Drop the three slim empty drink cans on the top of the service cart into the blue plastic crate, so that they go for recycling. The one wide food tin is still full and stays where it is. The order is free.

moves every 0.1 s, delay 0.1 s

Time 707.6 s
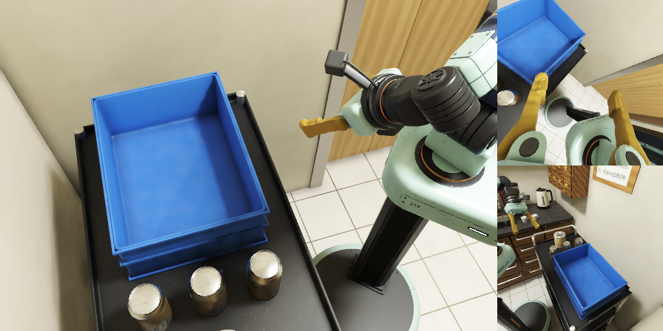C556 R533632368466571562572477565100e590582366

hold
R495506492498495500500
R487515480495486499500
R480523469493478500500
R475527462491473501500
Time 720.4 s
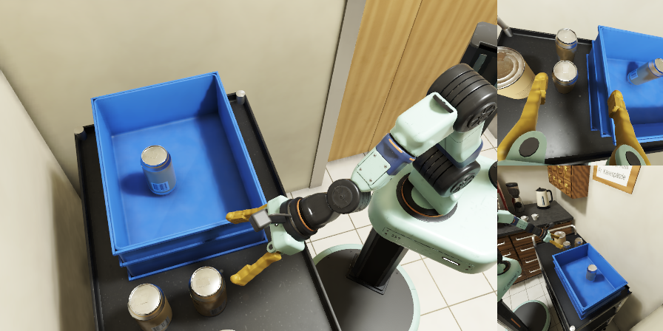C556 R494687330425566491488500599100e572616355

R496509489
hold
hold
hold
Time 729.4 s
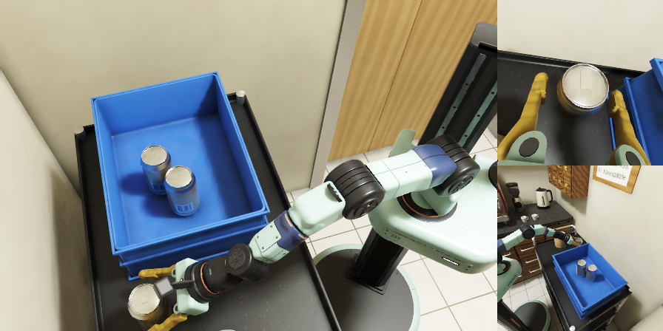C556 R453709314420559488485500599100e541652341

R500500500500500500467
hold
hold
hold
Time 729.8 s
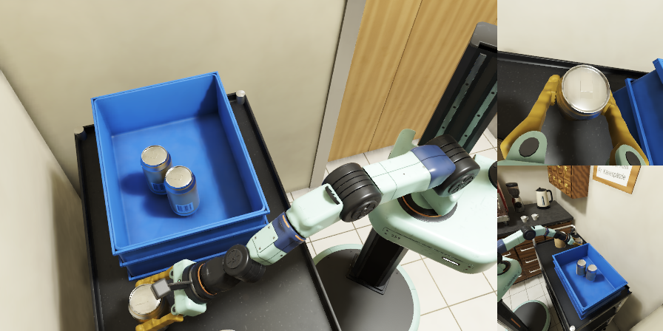C556 R452709314420559488485500599064e541653341

R500500500500500500494
hold
hold
R501487500
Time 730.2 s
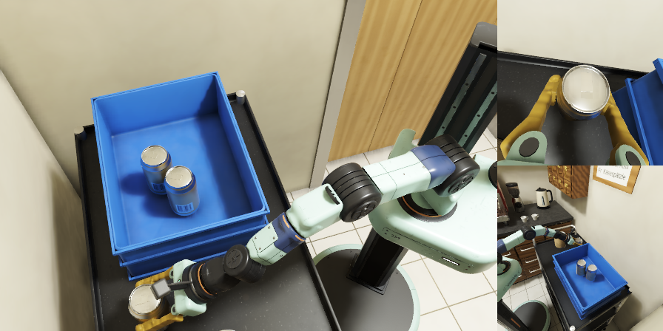C556 R452709314420559488485500599062e541653341

R503473501
R506461504
R508455507
R510452510500501500500
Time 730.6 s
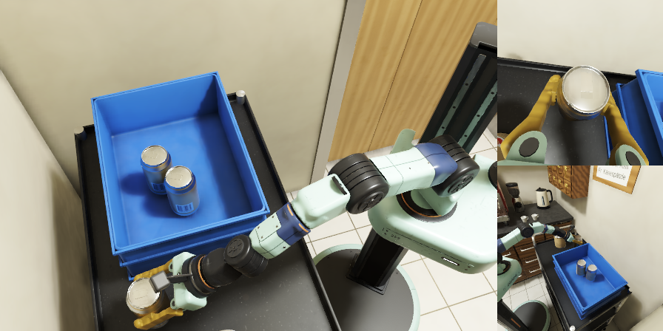C556 R453700314420559488485500599062e543646342

R511453512500502500500
R512454516500503500500
R512457519500504500500
R511465522500504499500
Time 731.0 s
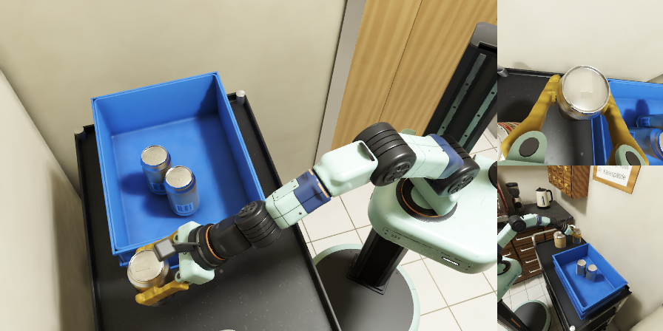C556 R458680319420558489487500599062e550633347

R508474522500504499500
R504486515501503500500
R501496506501502500500
R499500501
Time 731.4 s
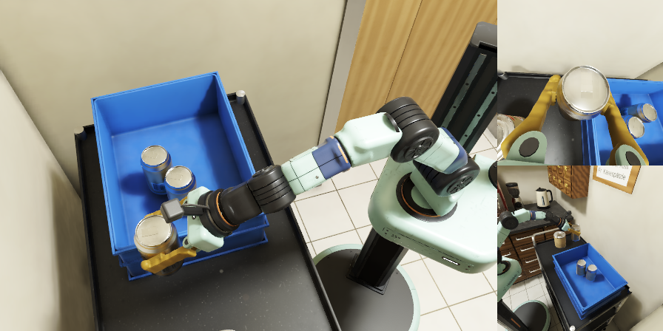C556 R462668327419559493492500600062e555626351

hold
hold
R503493516500503500500
R505487533500507500500
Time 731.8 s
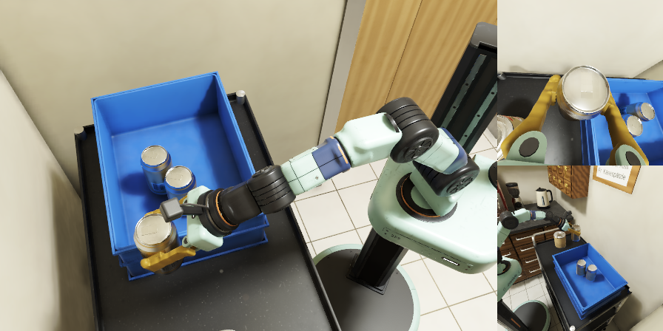C556 R461668327419559494493500600062e555626351

R506488546500510500500
R506493553500512500500
R505498556500513500500
R504501557501514500500
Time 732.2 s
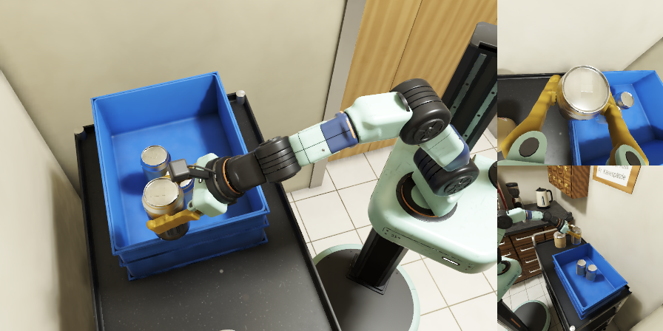C556 R464664344419559503505501600062e560622356

R503503557501515500500
R504505556501515499500
R504507556500514499500
R503509556500514500500
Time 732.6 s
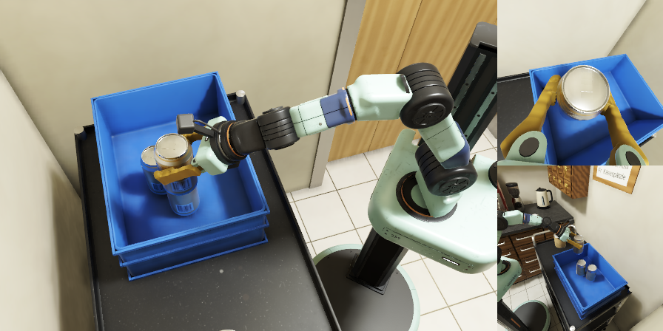C556 R465665368421559519524500597062e561620362

R502512556501514500500
R500515555501513500500
R496521552501512500500
R492526548501511500500
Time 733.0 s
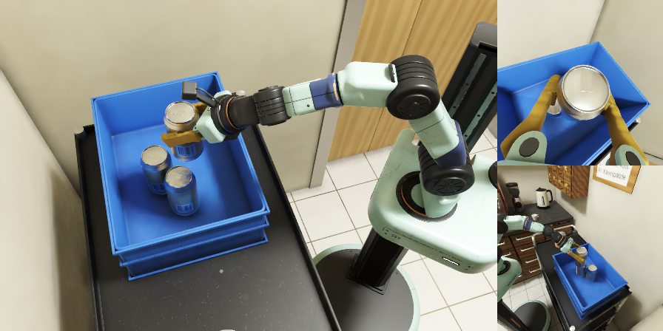C556 R466670391426559533541500591062e559622367

R487532542500509500500
R483536537500507500500
R480538530500505501500
R479538525501504501500
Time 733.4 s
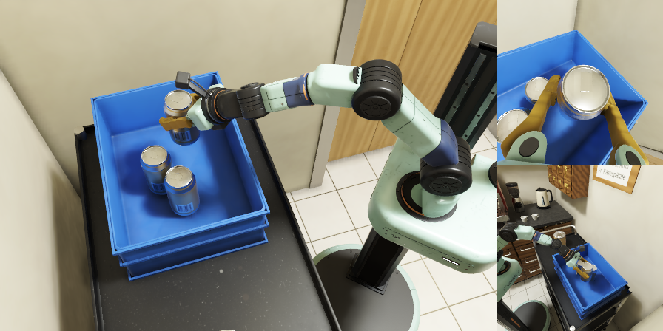C556 R461683409432559542553500585062e549631373

R481536519501503500500
R484533515500502500500
R488529510
R492525506
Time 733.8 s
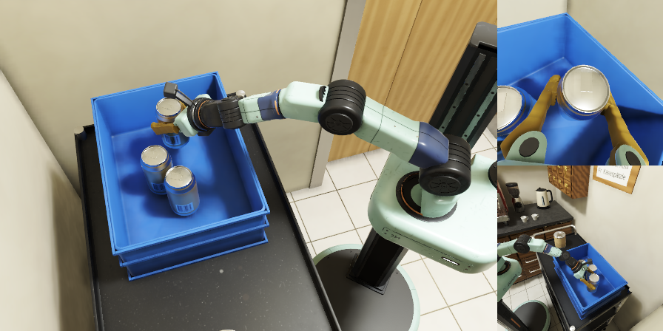C556 R454699418434559546557500582062e539646378

R495519503
R498513502500500500519
R499507501
R500504500
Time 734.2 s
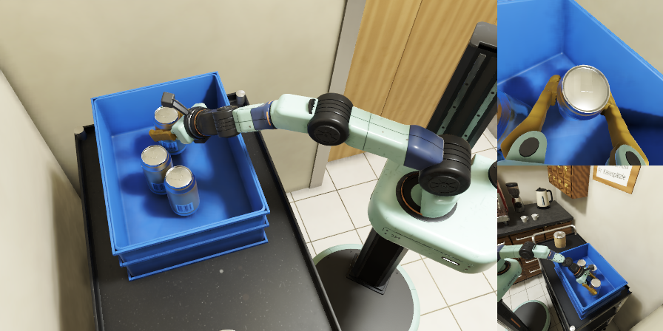C556 R451707420434559546557500582062e537655379

hold
hold
hold
hold
